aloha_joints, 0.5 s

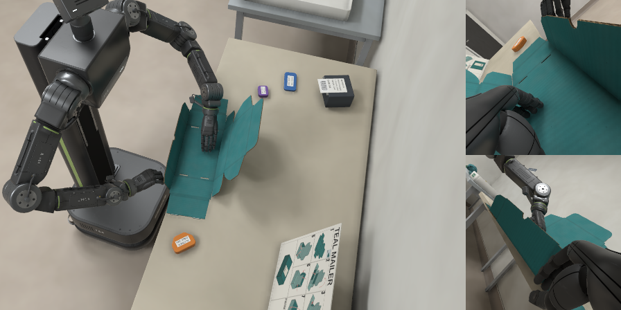R joints -18 63 -35 115 -6 14 38, 324 -163 818, 33 47 -82, 48 66 58, 8, tips 13 29 105, 17 50 106, 4 50 105, -10 51 102, -24 52 92. L joints 30 39 -56 102 66 -55 -33, 432 75 813, 1 -2 -100, -25 97 -3, 81, tips 13 11 103, 18 -89 104, 4 -89 105, -10 -90 102, -24 -88 86. Torso joints 763. Base. Camera 794 -928 2373, -13 52 -84, 95 32 6
[0.529, 0.676, -0.969, 1.778, 1.145, -0.959, -0.571, 1.00, 0.013, 0.011, 0.103, 0.018, -0.089, 0.104, 0.004, -0.089, 0.105, -0.010, -0.090, 0.102, -0.024, -0.088, 0.086, -0.319, 1.091, -0.605, 2.009, -0.104, 0.251, 0.667, 0.11, 0.013, 0.029, 0.105, 0.017, 0.050, 0.106, 0.004, 0.050, 0.105, -0.010, 0.051, 0.102, -0.024, 0.052, 0.092, 0.763, 0.000, 0.000, 0.000]

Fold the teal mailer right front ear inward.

[0.534, 0.667, -0.979, 1.759, 1.134, -0.973, -0.566, 0.90, 0.013, 0.010, 0.103, 0.018, -0.089, 0.105, 0.003, -0.082, 0.108, -0.010, -0.090, 0.102, -0.023, -0.088, 0.086, 0.739, 1.113, -1.456, 1.806, -0.701, 0.418, 1.598, 0.10, 0.013, 0.028, 0.105, 0.017, 0.050, 0.105, 0.004, 0.050, 0.105, -0.010, 0.051, 0.102, -0.024, 0.052, 0.092, 0.763, 0.000, 0.000, 0.000]
